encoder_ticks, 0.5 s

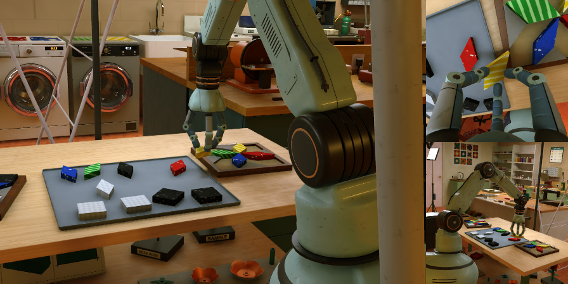R joints 62 30 95 11 52 127, 232 -461 932, 0 1 -100, -96 27 0, 30, tips 0 -24 147, 18 13 145, -18 13 145. Torso joints 244. Base. Camera 82 788 1314, 10 -95 -29, -99 -11 4
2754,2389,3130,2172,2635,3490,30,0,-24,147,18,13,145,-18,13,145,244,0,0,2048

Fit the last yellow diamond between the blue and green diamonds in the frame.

2839,2488,3012,2167,2666,3686,15,0,-18,144,15,8,143,-15,8,143,244,0,0,2048
